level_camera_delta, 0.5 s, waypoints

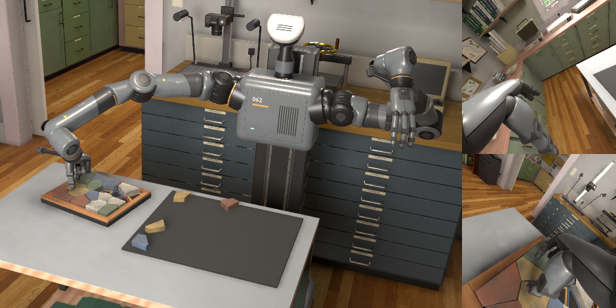R -476 935 1715, -1 100 2, 16 -2 99, 31, tips 16 14 124, 26 78 125, 6 44 67, -13 41 61. L 507 606 1493, 0 100 0, 1 0 100, 96, tips 17 13 122, 29 -106 123, 6 -107 125, -18 -107 121. Base. Camera 990, 3 42 91, 100 -6 0

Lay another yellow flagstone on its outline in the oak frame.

R505484497500496500523t500484500i501515500m500500508r500499505 L500500500 B500500500
